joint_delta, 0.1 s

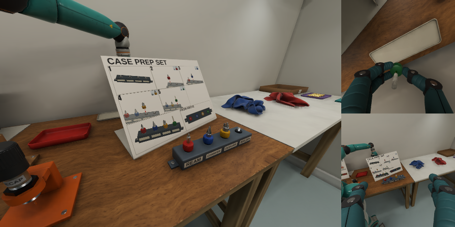R joints 34 61 52 138 -64 92 -72, 277 -248 430, 57 74 -35, 78 -62 -3, 126, tips 0 -75 146, 12 74 147, -12 74 147. L joints 77 85 -75 61 -81 79 119, 489 603 135, 8 6 -99, -59 81 0, 17, tips 0 16 145, 12 -18 146, -12 -18 146. Torso joints 484. Head 41 22. Camera 179 60 237, 70 60 -38, 65 -76 0

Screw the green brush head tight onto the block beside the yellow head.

L538577521660437473542485t500484493i500513495m500515494
